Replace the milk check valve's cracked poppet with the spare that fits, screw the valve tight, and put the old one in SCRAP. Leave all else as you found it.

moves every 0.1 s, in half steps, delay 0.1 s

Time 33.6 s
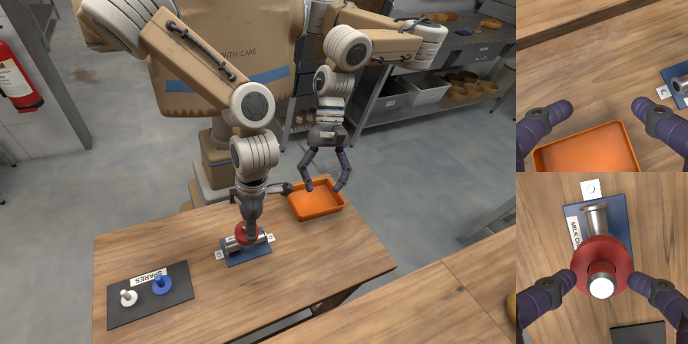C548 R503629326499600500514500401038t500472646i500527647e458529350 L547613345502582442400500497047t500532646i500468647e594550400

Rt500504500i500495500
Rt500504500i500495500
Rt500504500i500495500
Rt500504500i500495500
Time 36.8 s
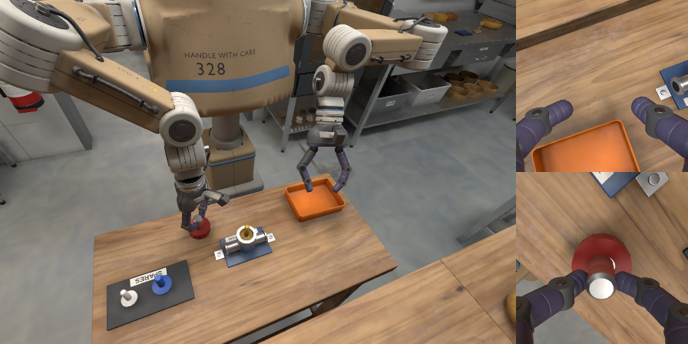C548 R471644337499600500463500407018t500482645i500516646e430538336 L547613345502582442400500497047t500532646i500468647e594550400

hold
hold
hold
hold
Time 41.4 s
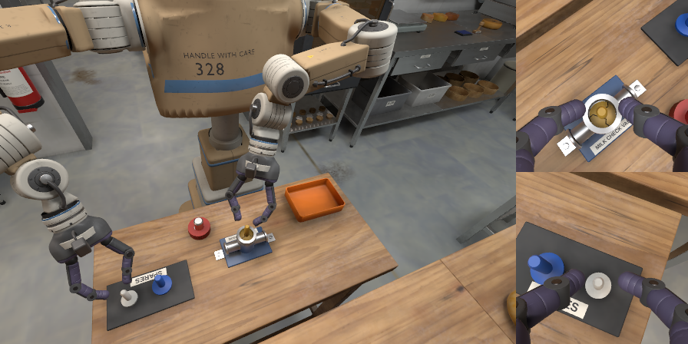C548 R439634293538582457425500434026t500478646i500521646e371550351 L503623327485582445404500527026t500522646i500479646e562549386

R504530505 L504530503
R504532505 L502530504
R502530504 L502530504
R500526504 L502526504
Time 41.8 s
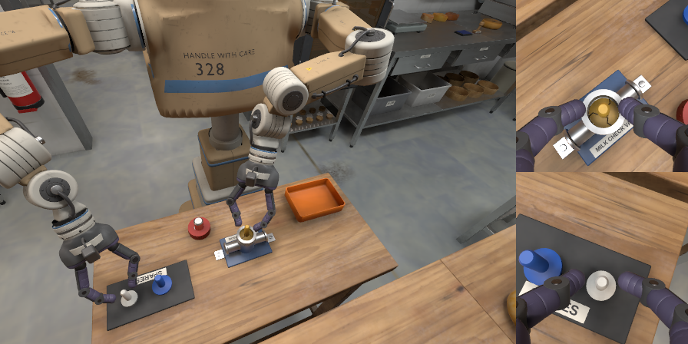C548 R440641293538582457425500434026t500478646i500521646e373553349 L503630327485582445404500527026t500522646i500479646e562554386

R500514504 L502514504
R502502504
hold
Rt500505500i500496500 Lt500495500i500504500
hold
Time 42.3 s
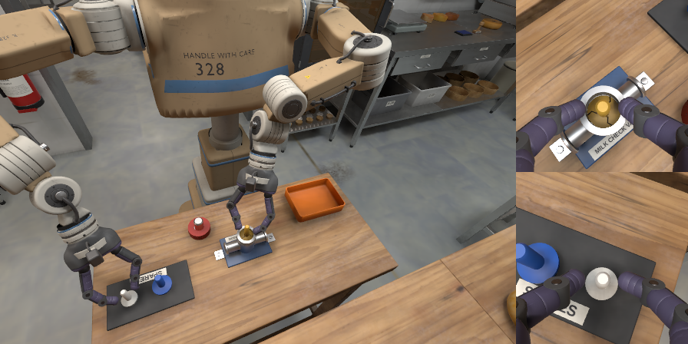C548 R440643294538582457425500434025t500479646i500520646e373554349 L503632327485582445404500527025t500521646i500479646e562555386

Rt500505500i500496500 Lt500495500i500504500
Rt500505500i500496500 Lt500495500i500504500
Rt500505500i500496500 Lt500495500i500504500
Rt500505500i500496500 Lt500495500i500504500
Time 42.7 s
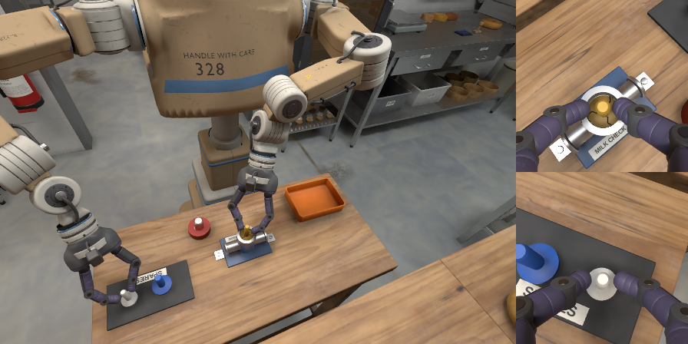C548 R440643293538582457425500434013t500486646i500515646e373554349 L503632327485582445404500527013t500514646i500484646e562555386

Rt500505500i500496500 Lt500495500i500504500
Rt500505500i500496500 Lt500497500i500504500
Rt500502499i500496499 Lt500497499i500503499
Rt500505497i500491496 Lt500494497i500508496
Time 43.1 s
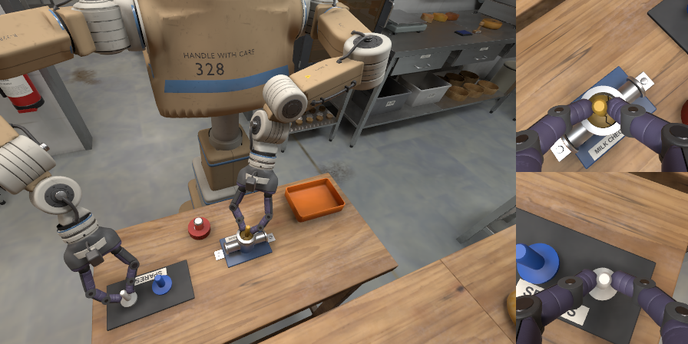C548 R440643294538582457425500434009t500489647i500514647e373554349 L503631327485582445404500527009t500512647i500486647e562555386

R501494502i500490496 L502494504i500510496
R501478502t500507497i500489496 L502476504t500493497i500511496
R502458504 L502458504
R504436505 L509450509
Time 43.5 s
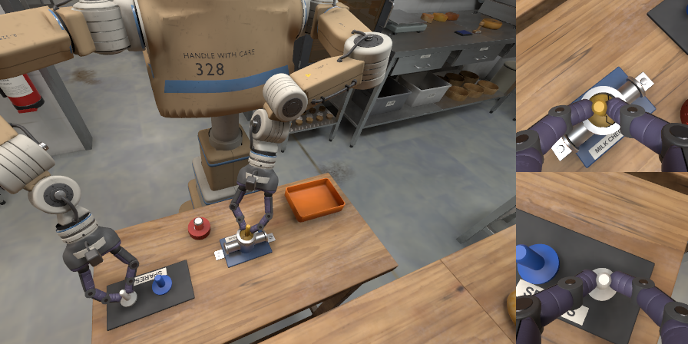C548 R440639293538582457425500434007t500489646i500513646e372553350 L503628327485582445404500527007t500511646i500487646e562553386

R508420507500498500500e496464506 L518452514500498500500t500493497
R522428514500496500500 L537472531500494500500
R539444521500494500500 L559490545500490500500
R560468533501492502500 L578502556500488500500
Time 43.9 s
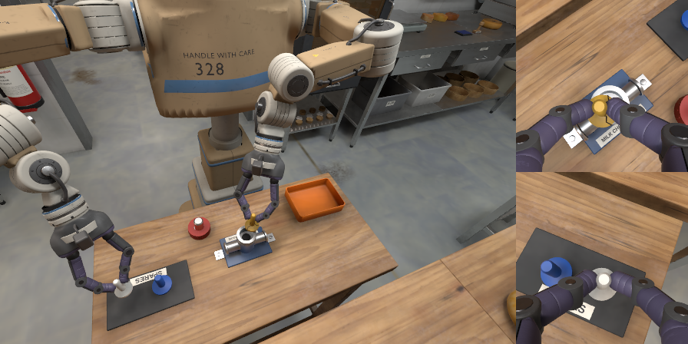C548 R443626295539582458426500432007t500489646i500513646e372546351 L509621332486582444403500524007t500511646i500487646e569548388

R578484543501490502500 L587504562502486499500
R588494549501488502500 L589504566502484499500
R591496552500488500500 L590504568502484499500
R589498551500488500500 L589504566500484500500e562486537
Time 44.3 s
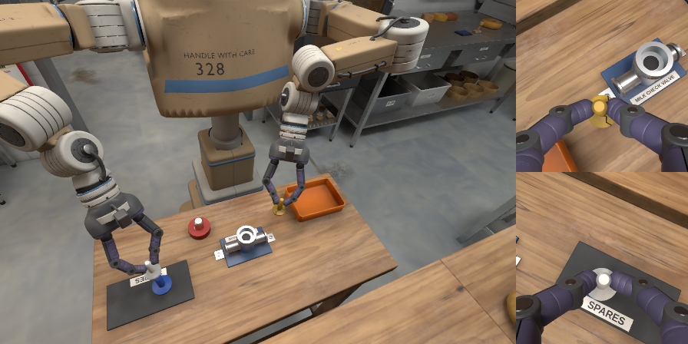C548 R462623305542582461432500426007t500489646i500513646e383543343 L530623346493582443401500513007t500511646i500487646e584548394

R590498550500486500500 L590506568500484500500e560476542
R590496550500486500500 L586504565502484499500
R591498552499488498500e585490475 L583506562502486499500
R591498552499488498500e588490480 L566512550501488497500
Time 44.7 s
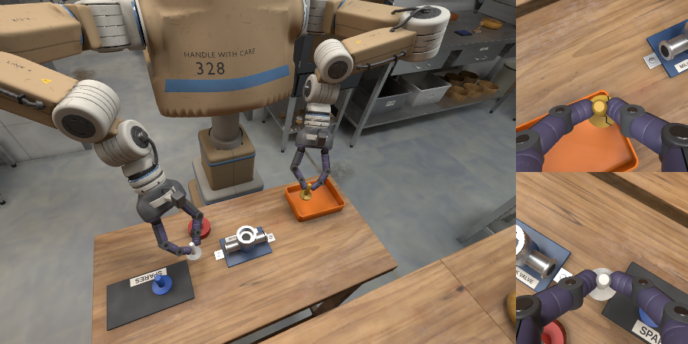C548 R481623315545582465440499420007t500489646i500513646e400540337 L548624359499582442400500502007t500511646i500487646e597544404

R590496550500488500500e591494486 L545522534500492500500
R581496545502488499500e582496492 L522532518500496500500
R570498540501490497500 L508538507
R546502527499492498500 L499524503
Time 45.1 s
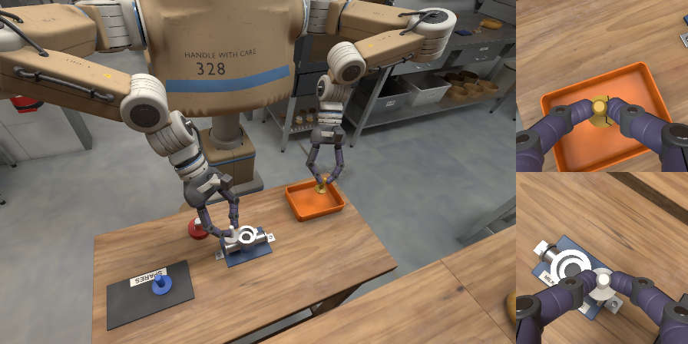C548 R497623324548582469446500416007t500489646i500513646e418539335 L555630363501582442400499498007t500511646i500487646e603551409

R526504517
R509502509 L496498502
hold
hold
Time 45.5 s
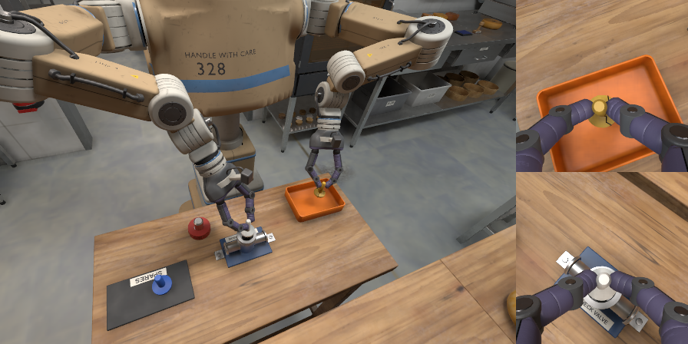C548 R503624327549582470448500415007t500489646i500513646e422540334 L555632363501582442400500498007t500511646i500487646e603552409

hold
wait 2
R496498500 L494496501
hold
hold
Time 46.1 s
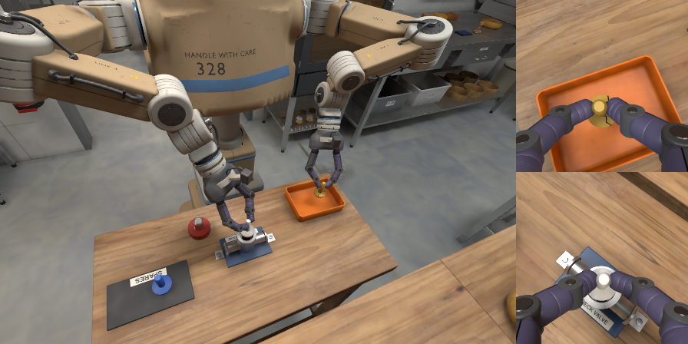C548 R502625326549582470448500415007t500489646i500513646e421540334 L554632363501582442400500498007t500511646i500487646e602552408

hold
hold
R500506504 L499510503501500497500
R500514504 L496526502502500495500
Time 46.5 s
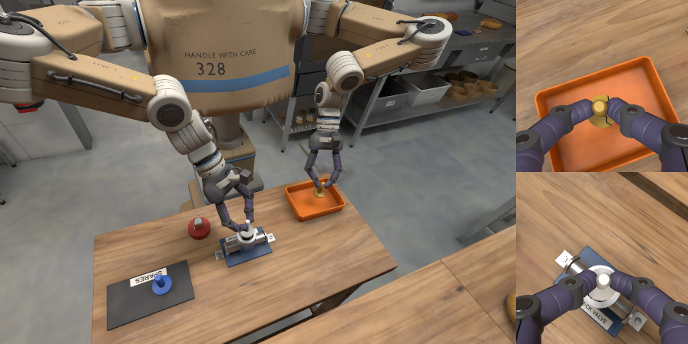C548 R502625327549582470448500415007t500489646i500513646e421541334 L554633363502582443400500498007t500511646i500487646e602553408

R500518504 L495536503502500495500
R497520504 L495538503500500496500
R497520504 L496534502501500497500
R499518503 L498526501
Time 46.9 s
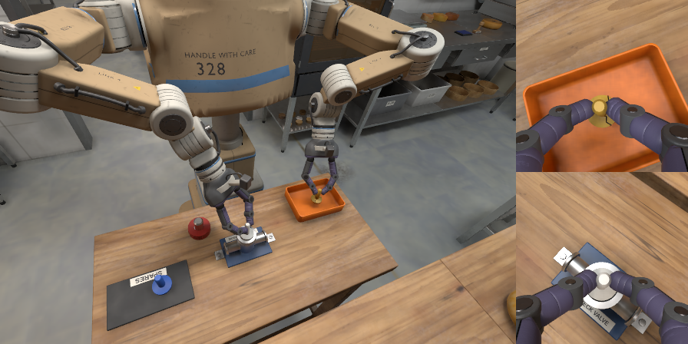C548 R502630327549582470448500415007t500489646i500513646e422544334 L554641363504582444400504498007t500511646i500487646e600559406

R499510503 L499512503
hold
hold
hold
Rt500505498i500492497 Lt500495498i500508497
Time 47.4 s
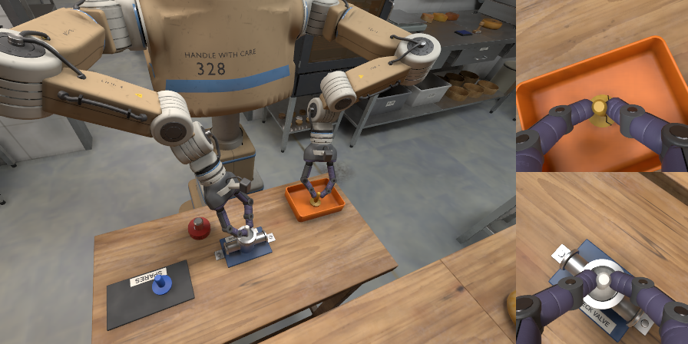C548 R502632327549582470448500415009t500488646i500513647e422546334 L554643363504582444400504498009t500512646i500486646e600561406

Rt500502499i500497499 Lt500498499i500503499
Rt500499500i500501500 Lt500501500i500499500
Rt500497500i500503500 Lt500503500i500497500
Rt500495500i500505500 Lt500505500i500495500
Rt500490500i500509500 Lt500511500i500490500
Rt500492500i500506500 Lt500509500i500494500
Lt500505500i500497500
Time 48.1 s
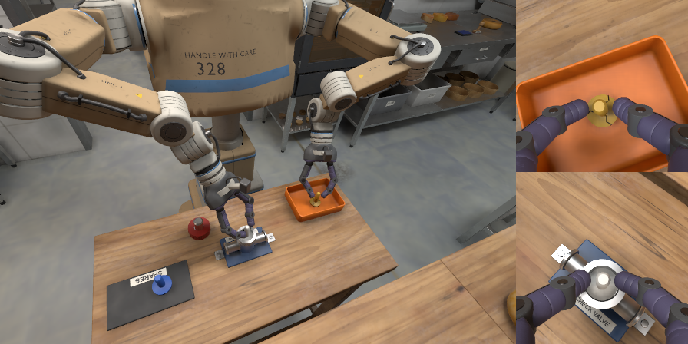C548 R502632327549582470448500415025t500479646i500521647e422546334 L554643363504582444400504498026t500521646i500478646e600561406

R499494503t500499500 L496492502
R499476503 L496476502
R499458503t500494500i500506500 L498452501t500506500i500494500
R489448505503498505500 L497426493t500518500i500482500
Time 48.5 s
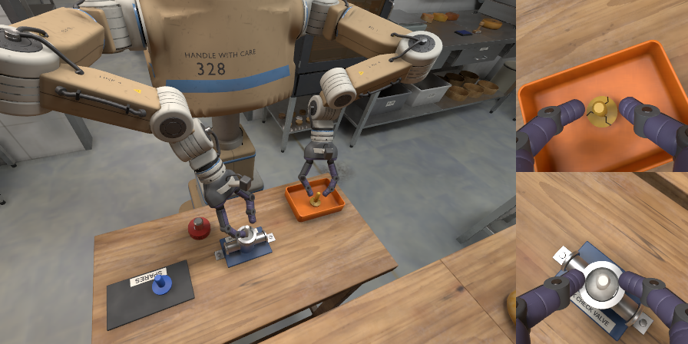C548 R502627327549582470448500415029t500477646i500522647e421542334 L554638363504582443400503498029t500523646i500477646e600557405

R477450509504496513500 L495408480501500502500t500526500i500475500e493420495
R454466515510494526500 L494402463504498503500i500479500e493418503
R435484522517492536500 L492408451504498505500e495432509
R423496525520488542500 L490428456
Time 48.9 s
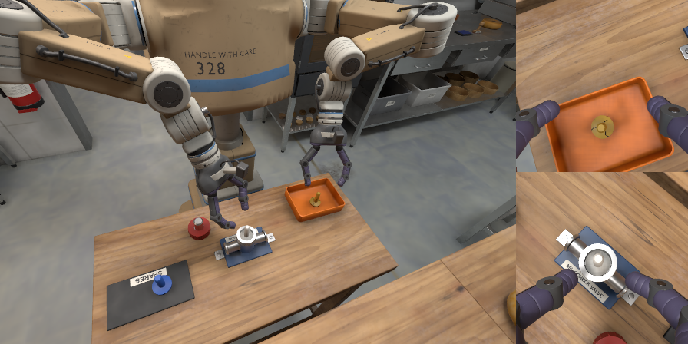C548 R493621330536591478452498412039t500472646i500527647e420532336 L553620356503583445400501497078t500548646i500454647e598541406

R418500528522486545500 L493446468502502504500
R420504527522488545500 L495470485
R428510525522490541500
R447530519516492530500
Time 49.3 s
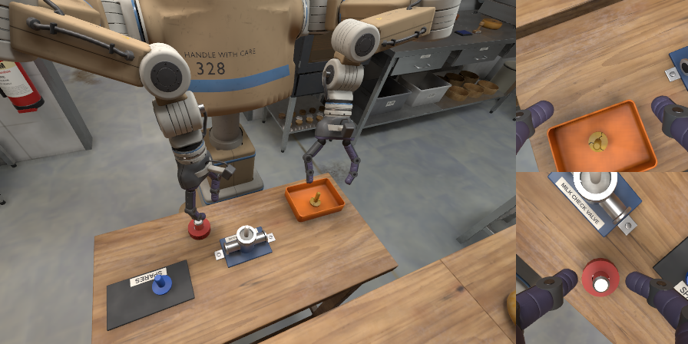C548 R476622335508600495461499408039t500472646i500527647e422528338 L552613351501584446400500498080t500549646i500452647e598537407

R468550511510494517500
R484558508
R495548504e519530493
R497526504
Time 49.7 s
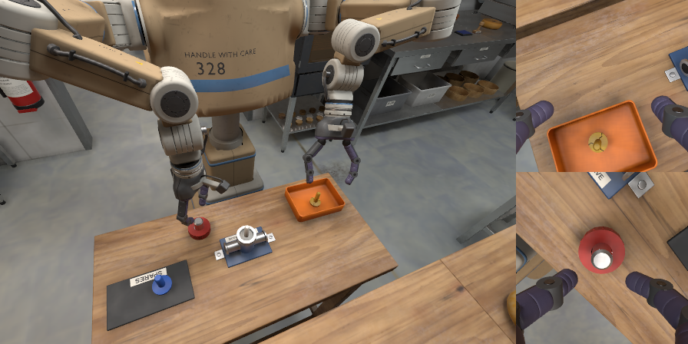C548 R472633337500600500463500407039t500472646i500527647e426534336 L552613351501584446400500498080t500549646i500452647e598537407

hold
R499498503500500500500
L499498503
hold
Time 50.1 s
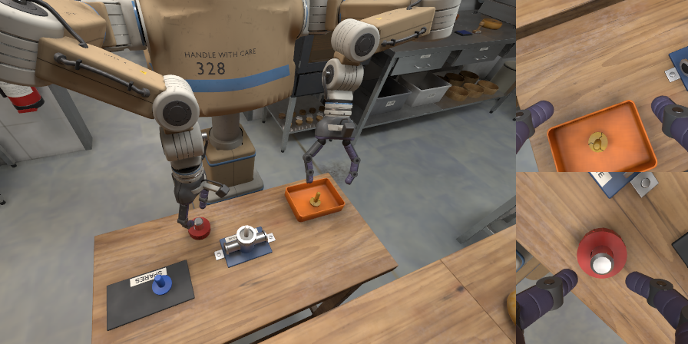C548 R472634337500600500463500407039t500472646i500527647e426535336 L552613351501584446400500498080t500549646i500452647e598537407

hold
hold
L499498503
L501498502
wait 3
R499510503
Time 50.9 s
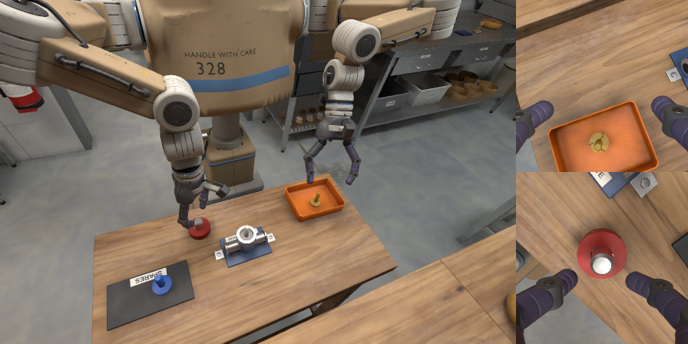C548 R472634337500600500463500407039t500472646i500527647e426535336 L552613351501584446400500498080t500549646i500452647e598537407

R499524503
R498532501
R498532501
R499530503
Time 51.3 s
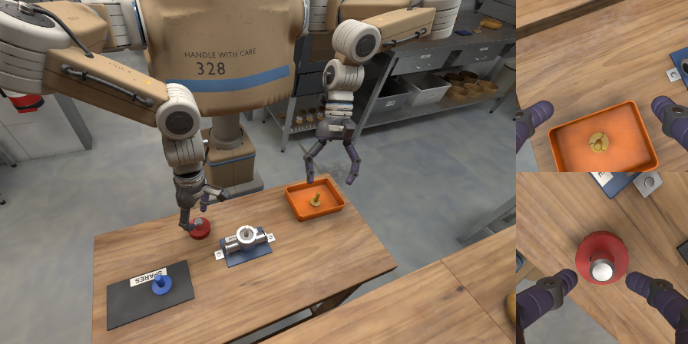C548 R472641337500600500463500407039t500472646i500527647e427539335 L552613351501584446400500498080t500549646i500452647e598537407

R499524503
R499514503
hold
hold
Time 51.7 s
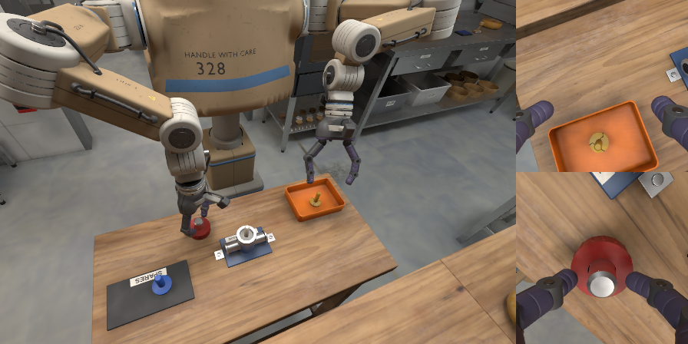C548 R472645337500600500463500407039t500472646i500527647e428542335 L552613351501584446400500498080t500549646i500452647e598537407

Rt500505500i500495500
hold
Rt500505500i500495500
Rt500505500i500495500
Rt500505500i500495500
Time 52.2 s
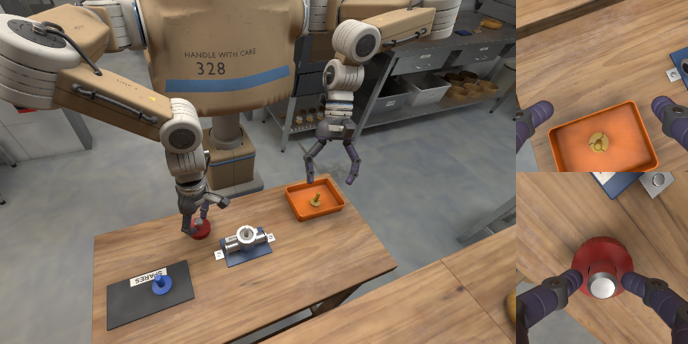C548 R472645337500600500463500407029t500477646i500522647e428542335 L552613351501584446400500498080t500549646i500452647e598537407

Rt500505500i500495500
Rt500505500i500495500
Rt500501500i500499500
R498498501t500504498i500493497
Rt500508497i500487495
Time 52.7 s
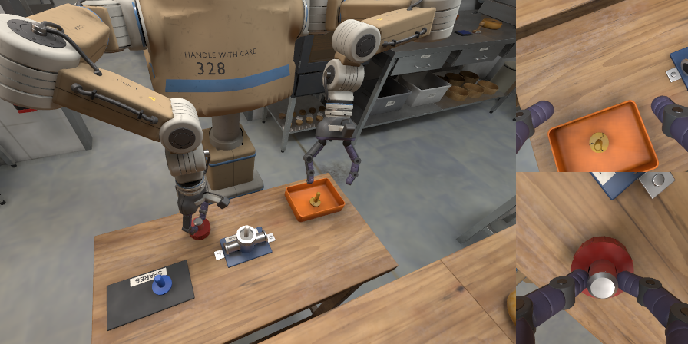C548 R472644337500600500463500407021t500482646i500519647e428542335 L552613351501584446400500498080t500549646i500452647e598537407

R498494501t500511496i500484494
R499478503
R499458503t500511496i500484494
R499432503
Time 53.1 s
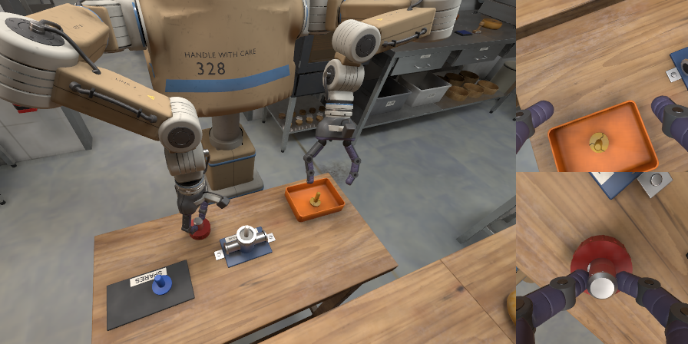C548 R472641337500600500463500407018t500483646i500517646e427539335 L552613351501584446400500498080t500549646i500452647e598537407

R501408502
R507402501501498502500
R516406497501496502500
R535424490500490500500
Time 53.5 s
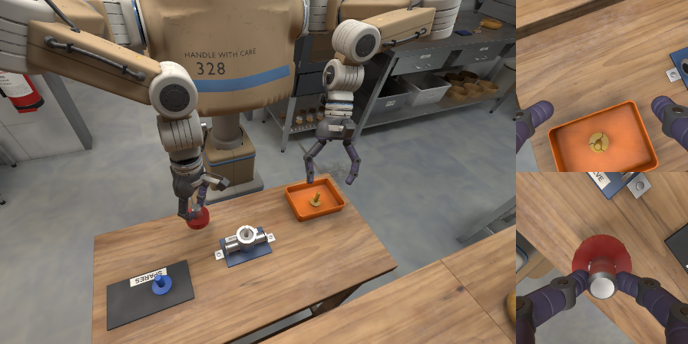C548 R473624337500600500464500407018t500483646i500517646e425527339 L552613351501584446400500498080t500549646i500452647e598537407

R558444481500484500500 L499498503
R579470476501478502500
R591488472500474500500
R593498471499474498500
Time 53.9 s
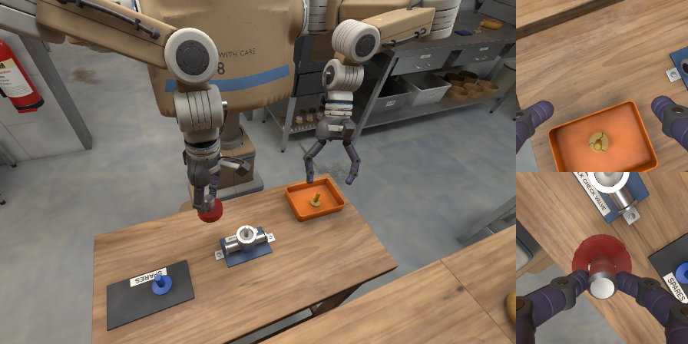C548 R489614331500600501479501402018t500483646i500517646e439524343 L552613351501584446400500498080t500549646i500452647e598537407

R578500474497478499500
R556502482497484499500
R535502490497490499500
R513500496
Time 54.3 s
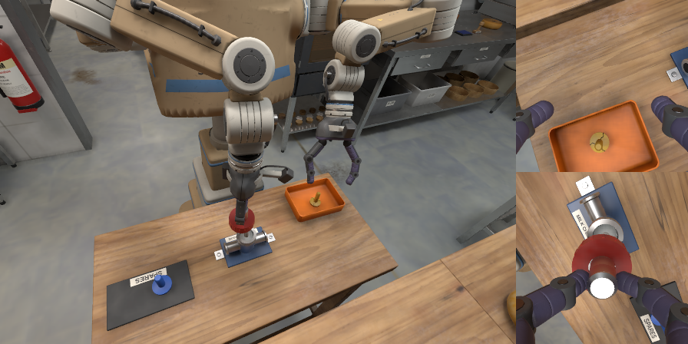C548 R502615326499600500491500400018t500483646i500517646e454527348 L553613351501584446400500498080t500549646i500452647e598537407

R502500499499498498500
R496498500
hold
hold
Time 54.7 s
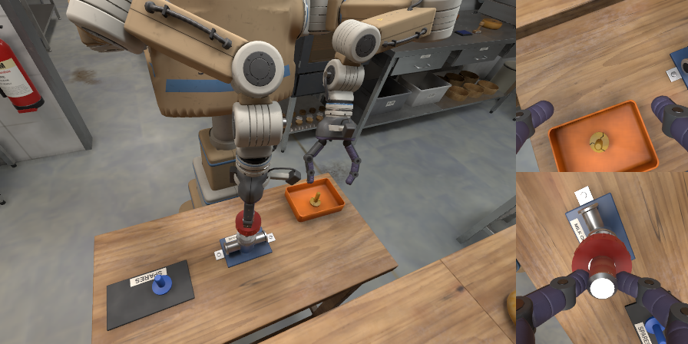C548 R503615326500600500492500400018t500483646i500517646e454527348 L552613351501584446400500498080t500549646i500452647e598537407

hold
hold
R495498503
hold
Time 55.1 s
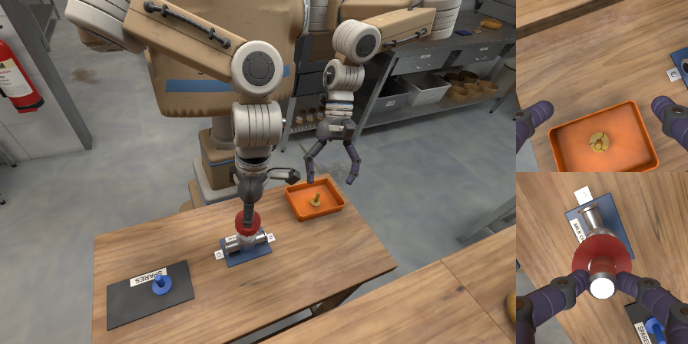C548 R503615326500600500492500400018t500483646i500517646e454527348 L552613351501584446400500498080t500549646i500452647e598537407

hold
hold
hold
hold
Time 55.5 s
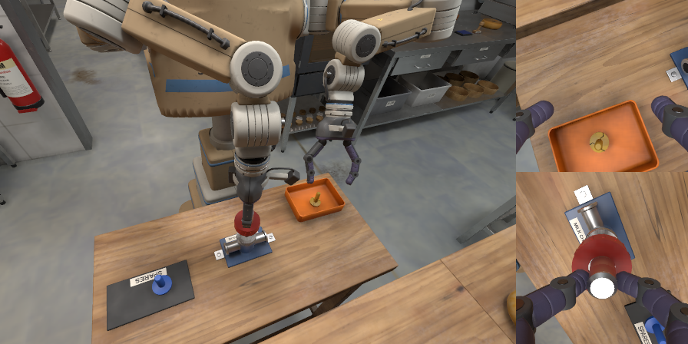C548 R503615326500600500492500400018t500483646i500517646e454527348 L552613351501584446400500498080t500549646i500452647e598537407

hold
R497514504
R497530504
R497540504
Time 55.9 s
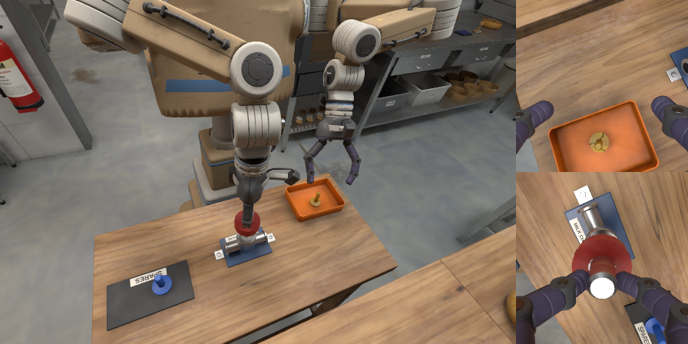C548 R503617326500600500492500400018t500483646i500517646e454529347 L552613351501584446400500498080t500549646i500452647e598537407

R498540501500500500500
R496534502
R497526504
R497522504
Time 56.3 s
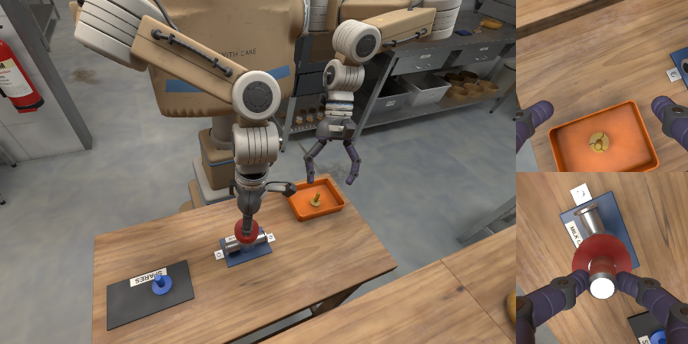C548 R503626326500600500492500400018t500483646i500517646e455534346 L552613351501584446400500498080t500549646i500452647e598537407

R496518502t500508497i500488496
R495510503t500503499i500496499
Rt500499500i500501500
Rt500497500i500503500
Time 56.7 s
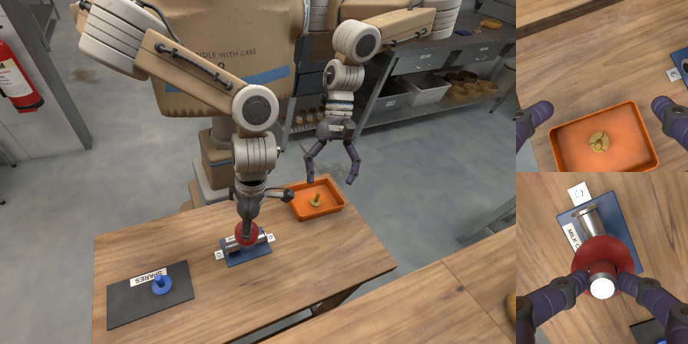C548 R503629326500600500492500400019t500482646i500518646e455536346 L552613351501584446400500498080t500549646i500452647e598537407

Rt500495500i500505500
Rt500482500i500517500
Rt500478500i500522500
Ri500518500
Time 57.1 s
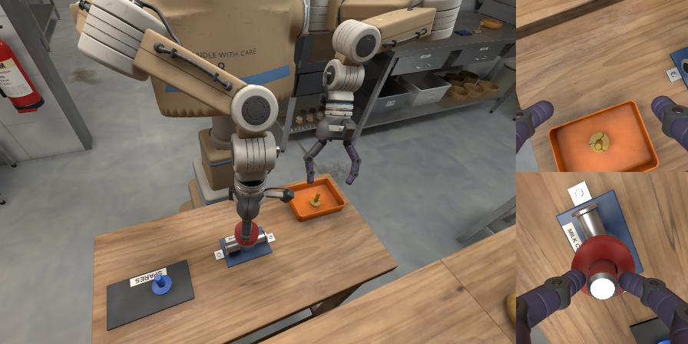C548 R503629326500600500492500400041t500471646i500528647e455536346 L552613351501584446400500498080t500549646i500452647e598537407

Ri500510500
hold
R498500501500496500500
R498510501500480500500
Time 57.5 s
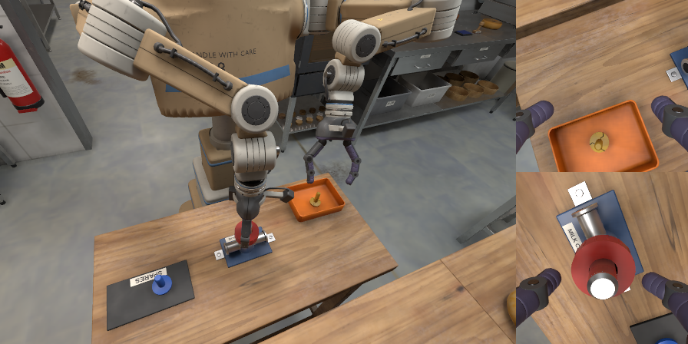C548 R503630326500600500493500400067t500458646i500541647e455536346 L552613351501584446400500498080t500549646i500452647e598537407

R499522503500462500500e513500509
R497528504500452500500e523486520
R496524502500452500500e528480526
R496512502499470498500e518486518
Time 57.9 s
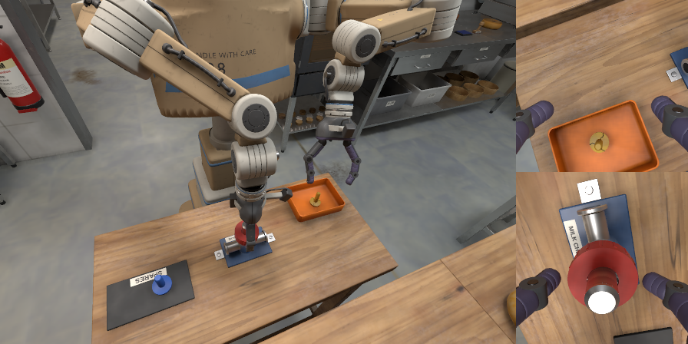C548 R503635326499600500520500402067t500458646i500541647e459533349 L552613351501584446400500498080t500549646i500452647e598537407

hold
R496498502
hold
Rt500501500i500499500
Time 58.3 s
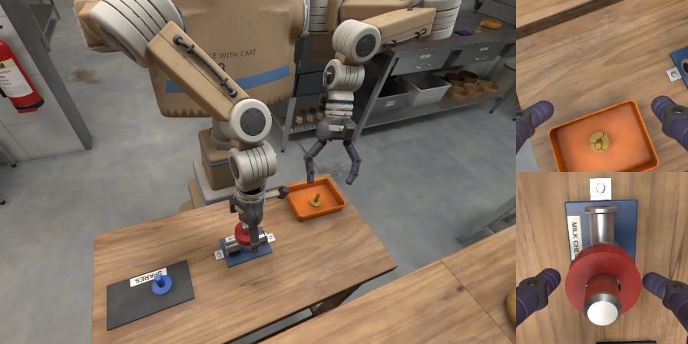C548 R503636326500600500529500404067t500458646i500541647e460532350 L552613351501584446400500498080t500549646i500452647e598537407

Rt500505500i500494499
R496496500i500495500
Rt500502500i500497500
Rt500513498i500482497
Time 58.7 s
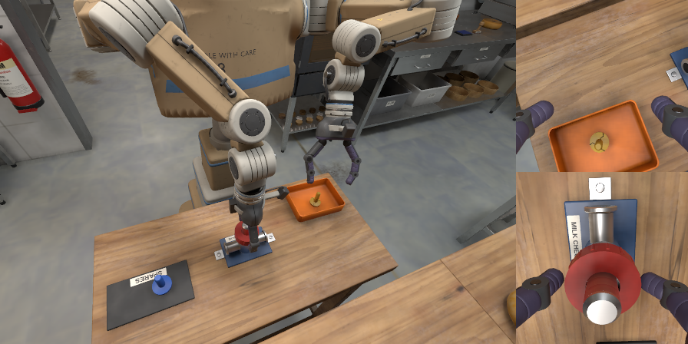C548 R503636326500600500529500404059t500462646i500537646e460532350 L552613351501584446400500498080t500549646i500452647e598537407

Rt500505500i500495500
Rt500501500i500498500
Rt500513498i500481496
Rt500525493i500463487
Rt500532489i500454480
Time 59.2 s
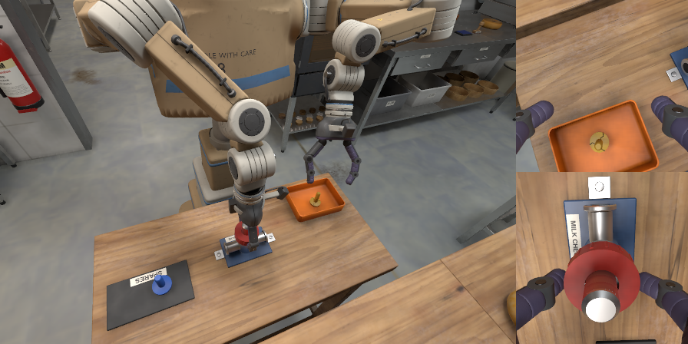C548 R502636326500600500529500404052t500466646i500534646e460532350 L552613351501584446400500498080t500549646i500452647e598537407

R499498503500508500500t500530490i500457482
R499498503500548500500i500458483
R499498503500592500500t500527492i500460485
R498498501500616500500t500526492i500462486e485534478
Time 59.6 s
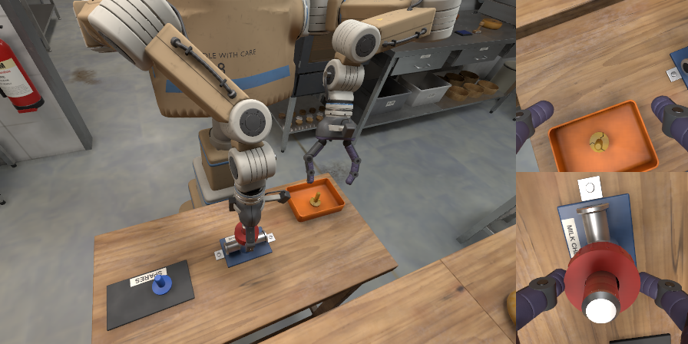C548 R503636326500600500496500400051t500466646i500533646e459534349 L552613351501584446400500498080t500549646i500452647e598537407

R498498501500620500500t500525493i500463487e483546475
R498498501500620500500i500464487
R498498501500620500500t500524493i500464488
R498498501498620501500
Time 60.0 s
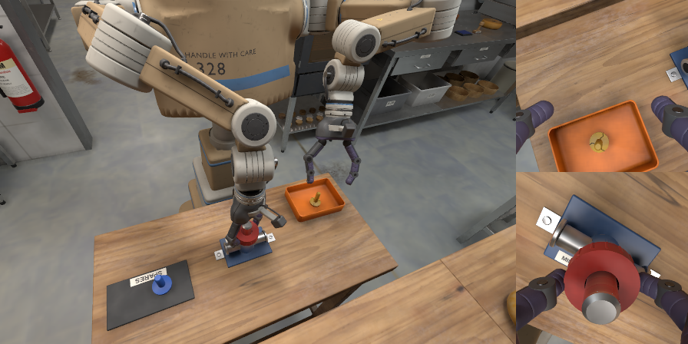C548 R503636326500600500420500440051t500466646i500533646e456541345 L552613351501584446400500498080t500549646i500452647e598537407

R497498499498618501500
R497498499499620498500
R496498500499620498500
R496498500500620500500i500465488e502512499
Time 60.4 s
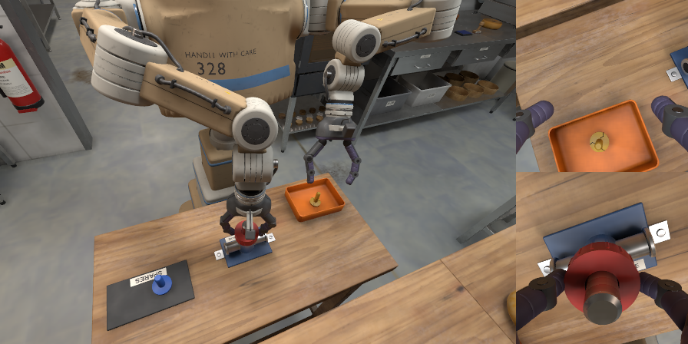C548 R503636326500600500405500532051t500466646i500533646e455547343 L553613351501584446400500498080t500549646i500452647e598537407

R496498500498620501500
R496498500498622501500e506500504
R496498500500618500500e503496501
R494498501500618500500e504498503
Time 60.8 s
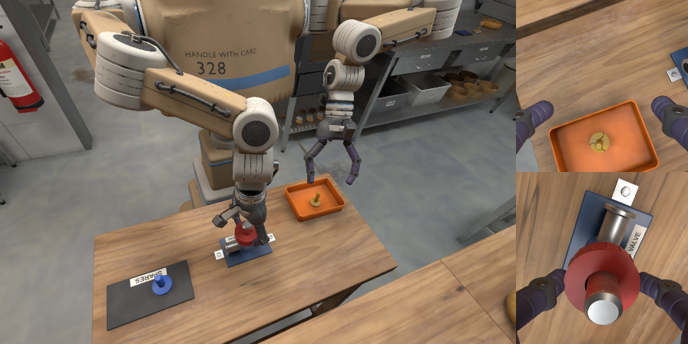C548 R503636326500600500455500589051t500466646i500534646e455547343 L553613351501584446400500498080t500549646i500452647e598537407

R494498501500618500500
R494500501500618500500e503506501
R494498501500620500500e504498503
R495498503498618501500e506502504
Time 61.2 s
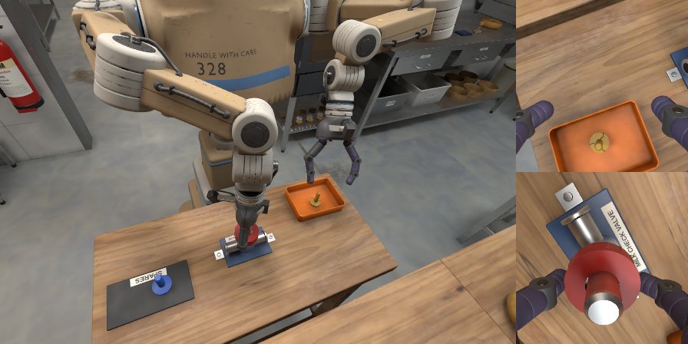C548 R503636326500600500550500587051t500466646i500534646e455547343 L553613351501584446400500498080t500549646i500452647e598537407

R495500503498616501500e505504502
R495500503500620500500e506500504
R495498503500620500500e506502504
R495500503500618500500e503502501
